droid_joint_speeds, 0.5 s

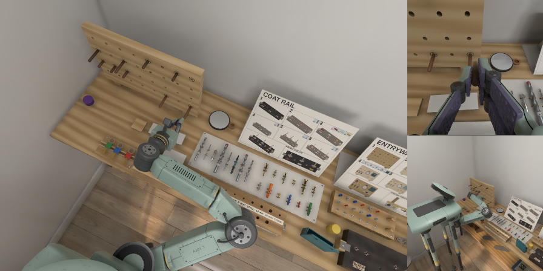R joints 52 108 -64 132 -116 89 83, 721 114 246, 84 2 -54, 2 -100 -1, 9. Torso joints 556. Base. Camera 358 -109 1100, 39 12 -92, 43 -90 7

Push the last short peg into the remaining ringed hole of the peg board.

[-0.09, 0.01, -0.29, -0.10, -0.91, -0.22, 0.17, 1.00, -0.001, 0.000, 0.000, 0.000]
